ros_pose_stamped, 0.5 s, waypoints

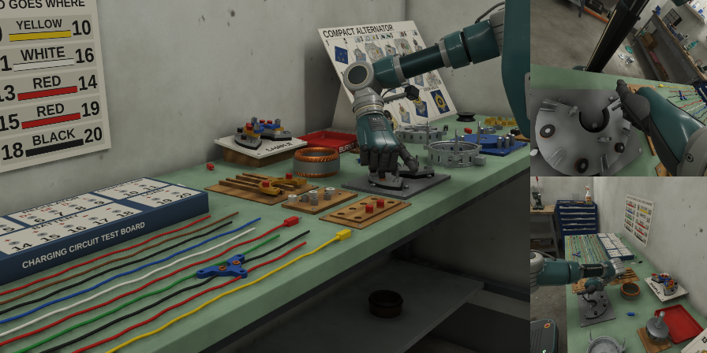R 488 -256 4, 0 0 -100, -77 64 1, 0, tips 55 99 78, 23 47 56, 5 45 51, -12 42 47, -30 43 44. Base. Camera -178 815 368, 66 -71 -27, -74 -67 -4
pose: {position: {x: 0.4876, y: -0.2564, z: 0.0041}, orientation: {x: 0.426, y: -0.905, z: -0.003, w: 0.001}}
gripper: {position: 0.0000}
thumb: {thumb_x: 0.0547, thumb_y: 0.0995, thumb_z: 0.0780}
index: {index_x: 0.0229, index_y: 0.0467, index_z: 0.0562}
middle: {middle_x: 0.0049, middle_y: 0.0445, middle_z: 0.0515}
ring: {ring_x: -0.0124, ring_y: 0.0423, ring_z: 0.0467}
little: {little_x: -0.0296, little_y: 0.0425, little_z: 0.0444}
base: {forward: 0.0000, left: 0.0000, turn_left: 0.000}

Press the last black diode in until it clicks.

pose: {position: {x: 0.4858, y: -0.2582, z: -0.0135}, orientation: {x: 0.426, y: -0.905, z: 0.000, w: 0.002}}
thumb: {thumb_x: 0.0552, thumb_y: 0.0993, thumb_z: 0.0777}
index: {index_x: 0.0236, index_y: 0.0495, index_z: 0.0554}
middle: {middle_x: 0.0050, middle_y: 0.0479, middle_z: 0.0520}
ring: {ring_x: -0.0131, ring_y: 0.0449, ring_z: 0.0465}
little: {little_x: -0.0291, little_y: 0.0437, little_z: 0.0436}
